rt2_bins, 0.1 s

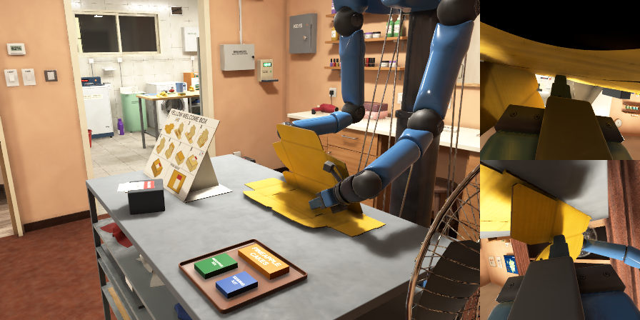R 429 -97 915, 40 79 -47, -89 45 0, 0. L 514 74 861, 2 -85 -52, 100 2 2, 0. Base. Camera 1306 894 1316, -52 -81 -26, -84 54 -3

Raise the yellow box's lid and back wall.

0 117 127 131 138 124 139 255 128 128 128 128 128 128 255 128 128 128
